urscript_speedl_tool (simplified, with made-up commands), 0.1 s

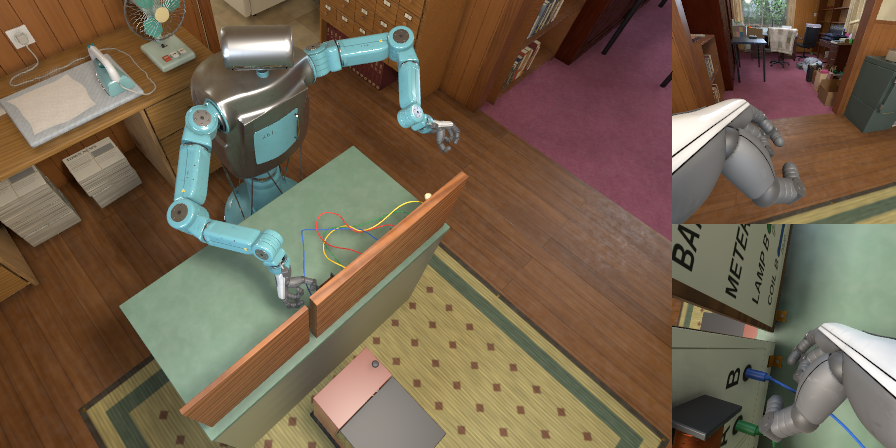R -25 1171 448, 86 50 -11, -50 76 -40, 30, tips 16 16 107, 16 78 107, 6 43 75. L 477 1135 1016, 52 71 -47, -68 1 -73, 14, tips 17 -26 107, 17 -68 108, 6 -43 75. Base. Camera 1294, 4 86 51, 100 -4 0

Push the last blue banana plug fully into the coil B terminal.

right: speedl(in_tool([-0.108, -0.042, -0.199, 0.00, 0.00, 0.00]), a=5)
right: rq_move(176)
right: set_thumb([0.000, 0.000, 0.000])
right: set_index([0.000, 0.000, 0.000])
right: set_middle([0.000, 0.000, 0.000])
left: speedl(in_tool([0.000, 0.000, 0.000, 0.00, 0.00, 0.00]), a=5)
left: rq_move(216)
left: set_thumb([0.000, 0.000, 0.000])
left: set_index([0.000, 0.000, 0.000])
left: set_middle([0.000, 0.000, 0.000])
set_base([0.000, 0.000, 0.00])
